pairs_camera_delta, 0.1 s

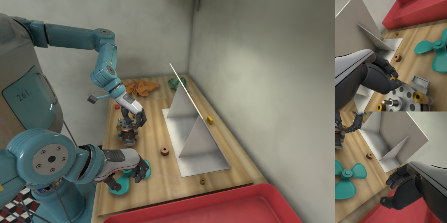R -101 174 404, 0 80 60, 82 -34 45, 32, tips 15 23 124, 24 70 125, 6 70 126. L -133 55 655, -1 80 60, -95 -19 23, 6, tips 20 -35 124, 23 -55 124, 6 -58 125. Base. Camera 547, 1 -80 -60

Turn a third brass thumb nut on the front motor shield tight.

R: position x=+0 y=+0 z=+0 thumb thumb_x=+0 thumb_y=+0 thumb_z=+0 index index_x=+0 index_y=+0 index_z=+0 middle middle_x=+0 middle_y=+0 middle_z=+0 | L: position x=+1 y=-1 z=+0 rotation rx=-0.6 ry=+19.0 rz=+14.6 grip=-6 thumb thumb_x=-7 thumb_y=-11 thumb_z=-3 index index_x=+0 index_y=+3 index_z=-1 middle middle_x=+0 middle_y=+5 middle_z=-3 | base forward=+0 left=+0 turn_left=+0.0
